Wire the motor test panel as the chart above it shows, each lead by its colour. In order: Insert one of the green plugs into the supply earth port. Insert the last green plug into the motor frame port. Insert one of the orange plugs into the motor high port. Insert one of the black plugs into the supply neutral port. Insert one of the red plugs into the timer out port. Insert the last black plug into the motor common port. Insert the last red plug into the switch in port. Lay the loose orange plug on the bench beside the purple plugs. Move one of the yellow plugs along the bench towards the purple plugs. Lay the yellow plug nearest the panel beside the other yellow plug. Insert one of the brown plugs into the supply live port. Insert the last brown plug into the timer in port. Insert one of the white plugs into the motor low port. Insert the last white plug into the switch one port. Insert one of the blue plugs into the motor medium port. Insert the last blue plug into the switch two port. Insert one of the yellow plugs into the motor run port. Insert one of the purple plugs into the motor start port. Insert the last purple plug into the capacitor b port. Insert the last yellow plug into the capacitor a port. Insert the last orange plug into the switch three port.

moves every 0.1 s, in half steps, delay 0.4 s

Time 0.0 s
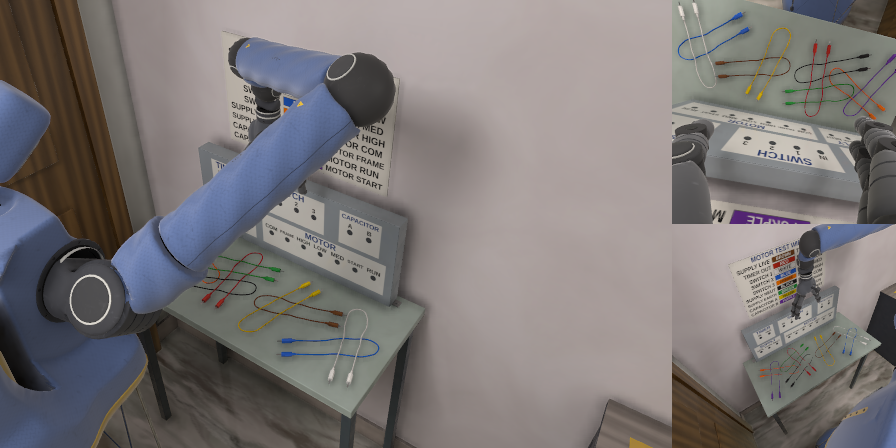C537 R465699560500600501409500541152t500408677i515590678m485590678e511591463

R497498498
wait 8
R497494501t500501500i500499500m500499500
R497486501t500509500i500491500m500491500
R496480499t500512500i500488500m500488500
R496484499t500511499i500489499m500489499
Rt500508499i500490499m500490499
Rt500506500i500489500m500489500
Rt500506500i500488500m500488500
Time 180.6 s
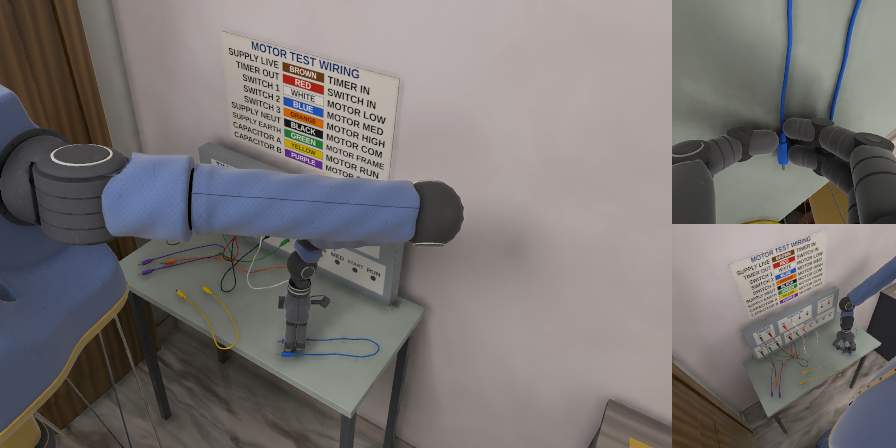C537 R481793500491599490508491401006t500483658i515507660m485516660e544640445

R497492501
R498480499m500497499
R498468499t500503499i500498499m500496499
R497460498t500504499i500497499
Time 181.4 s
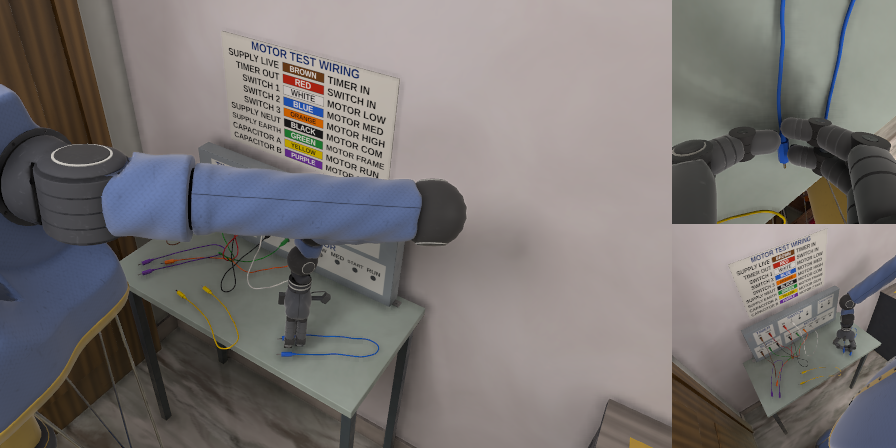C537 R481787500491599491508491401003t500485658i515506660m485514660e545637442

Rt500507496i500494497
Rm500494497
Rt500508496i500493497m500493497
R499484502500506500500
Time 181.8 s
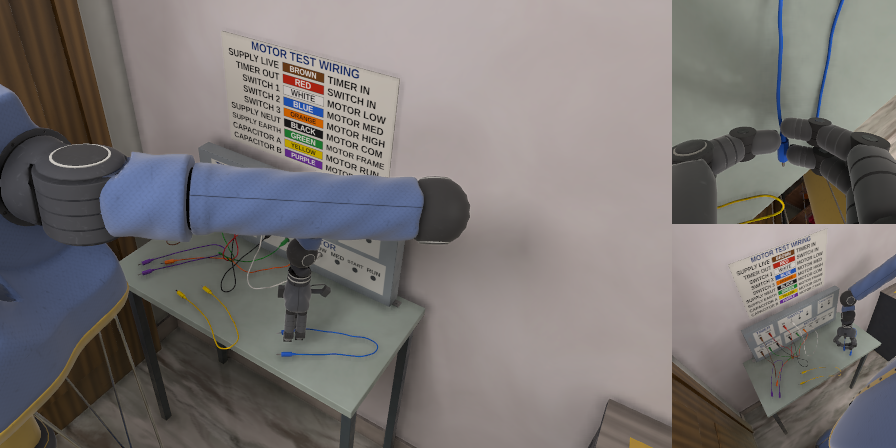C537 R481783500491599491508491401002t500485659i515506660m485514660e545635441

R502466508500514500500t500509495i500493496m500492496e505482482
R506444516502526501500t500510495i500492496e506470470
R509424523502540501500t500511494m500491496
R513426531502554501500i500491495m500491495
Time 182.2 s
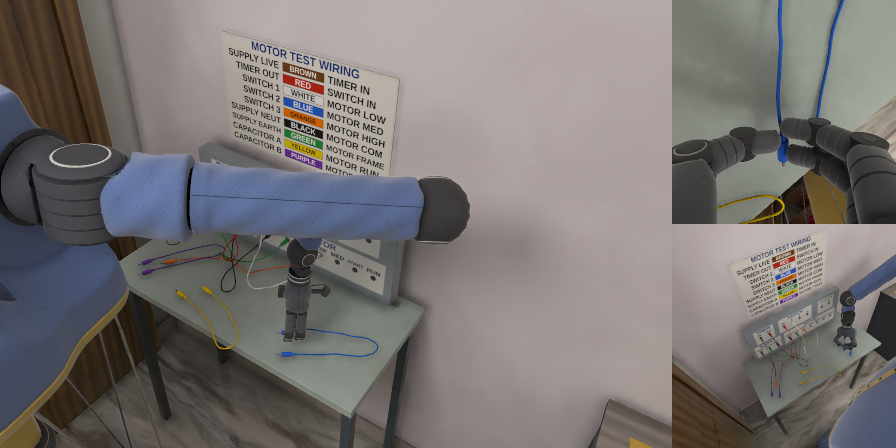C537 R481782501491599491506491401002t500485659i515505660m485514660e545635440

R516444537502566501500t500512493m500490495
R518464541502572501500
R517484543503572502500t500513492i500490494m500489494e500498478
R517496543504572501500e500502486
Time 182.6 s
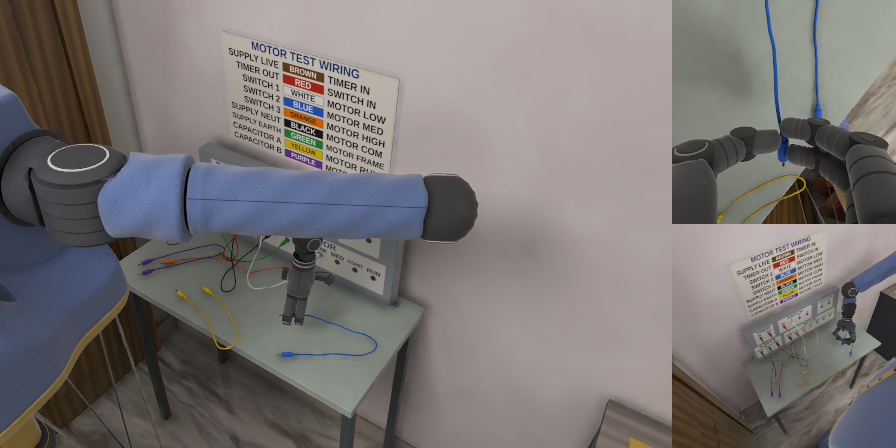C537 R484768506488599496477493403002t500486659i515505660m485514661e546628433

R517500543506572499500i500489494m500488494e500506490
R516502540506572499500t500514491i500489493e499510494
R516500540504572498500e499510504
R515502542504572498500t500515490i500488493m500487493e498514513
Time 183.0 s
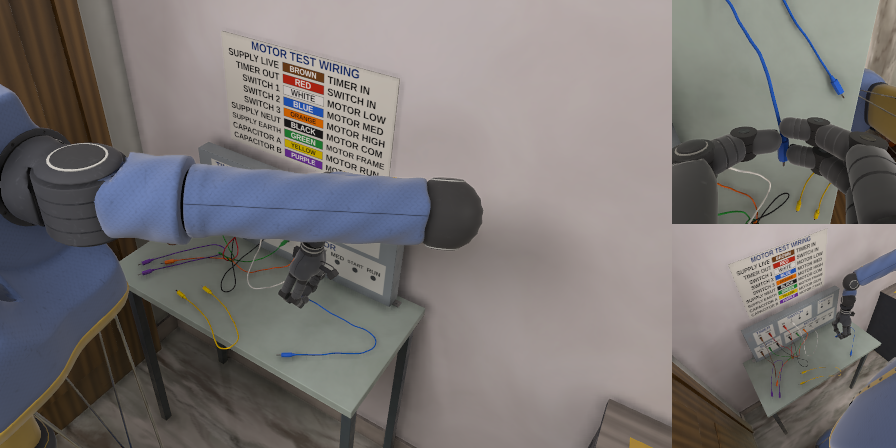C537 R488764516487599505429494430001t500486659i515505660m485514661e547628429

R514500543504572498500e498512521
R515502542504572498500e497510529
R514502543502572497500t500517489i500488492m500486492e498512538
R514502543503570495500e495510550
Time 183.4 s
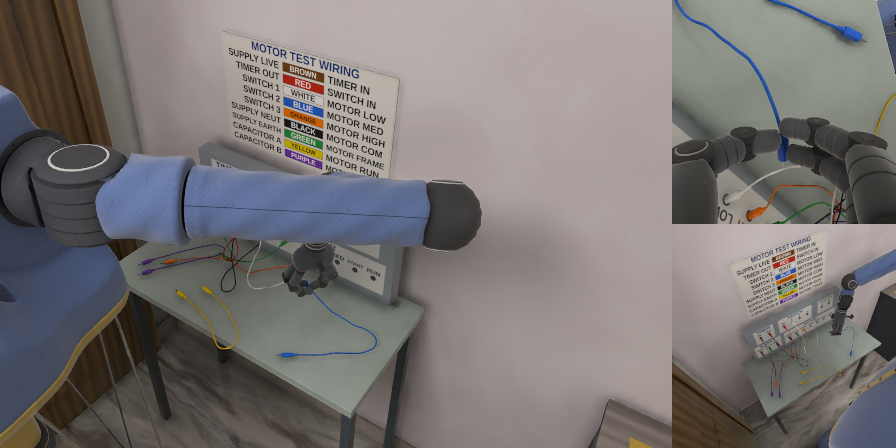C537 R492765526494599514402497479001t500486659i515504660m485514661e546630431

R516504545502568494500
R520510545501556496500t500518488i500486491m500484491
R522518546501538498500
R521520541501520498500
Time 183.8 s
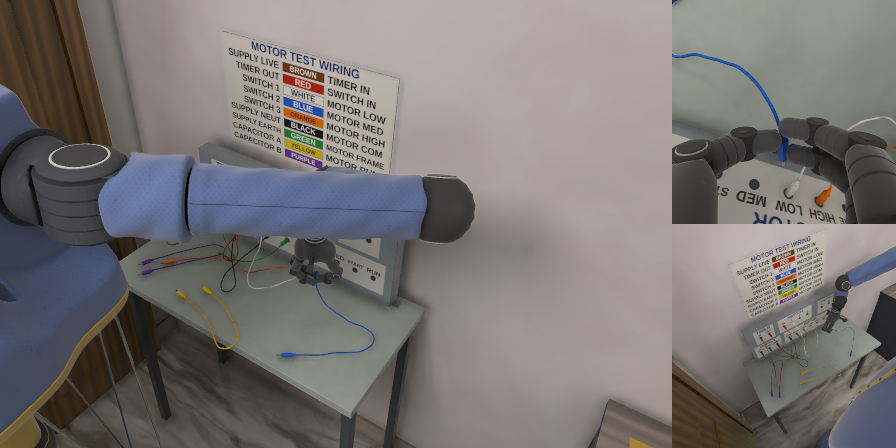C537 R496766536505598517406499533001t500486660i515504660m485514661e545632441

R517518528t500519487i500486491m500483491
R510510514
R501502506t500516490i500488493m500486493
hold
